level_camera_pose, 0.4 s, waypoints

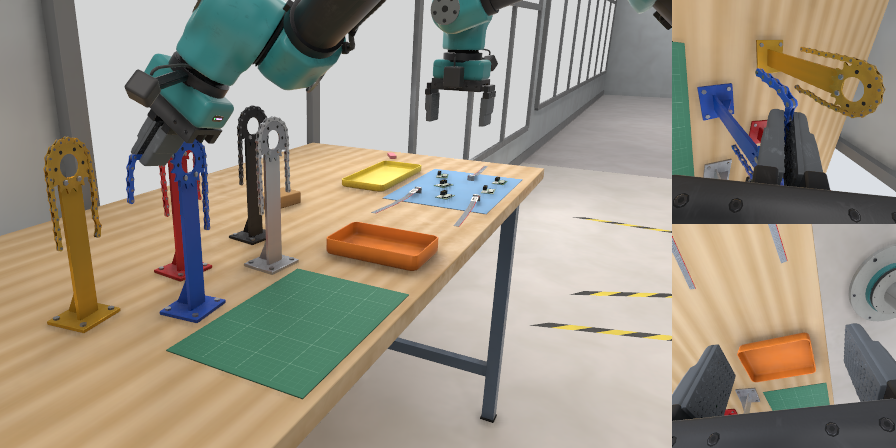R 232 151 1101, 0 100 1, 84 0 -54, 94. L -215 136 673, -58 81 9, -72 -56 41, 5. Camera 377, 0 32 95, 100 -1 0
R558538525500600501584500446094 L446534418442581509428444541005

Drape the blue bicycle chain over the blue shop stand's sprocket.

R558538525500600501584501446094 L446534418442581509428444541000
